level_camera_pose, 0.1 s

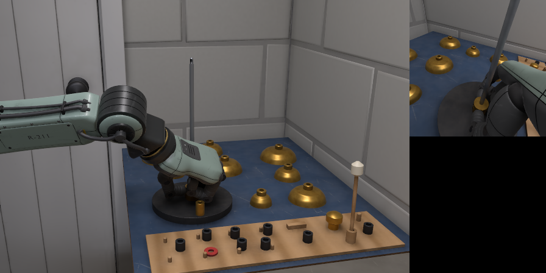R -24 379 770, -8 91 42, 98 0 20, 9, tips 20 37 128, 27 76 132, 8 54 75, -13 51 67. Base. Camera 400, 0 32 95, 100 0 0
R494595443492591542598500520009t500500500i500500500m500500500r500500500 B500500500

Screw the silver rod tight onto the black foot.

R494595442492591542598500519000t498502499i500498499m500499501
